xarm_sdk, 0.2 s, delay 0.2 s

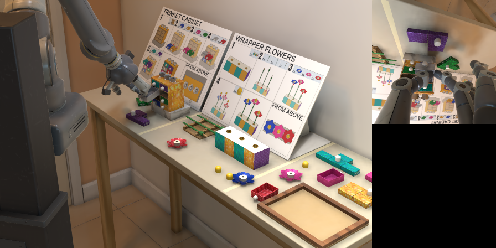R 630 -71 895, 56 -28 -78, 46 89 1, 0, tips 0 -12 175, 30 94 177, 0 8 178, -30 94 177. Base. Camera -1094 -684 1680, 86 23 -45, 25 -97 -2
arm.set_servo_cartesian([629.9, -71.0, 895.1, 179.2, 38.9, 152.4])
arm.set_gripper_position(0)
arm.move_thumb(0.0, -11.8, 175.1)
arm.move_index(30.3, 94.0, 176.8)
arm.move_middle(0.0, 7.7, 177.7)
arm.move_ring(-30.3, 93.6, 177.0)
base.move(0.0, 0.0, 0.0)

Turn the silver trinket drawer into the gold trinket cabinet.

arm.set_servo_cartesian([644.0, -75.8, 901.4, 178.4, 29.2, 145.4])
arm.move_thumb(0.0, -1.7, 170.6)
arm.move_index(30.3, 95.0, 175.8)
arm.move_middle(0.0, -6.6, 171.3)
arm.move_ring(-30.3, 94.6, 176.0)
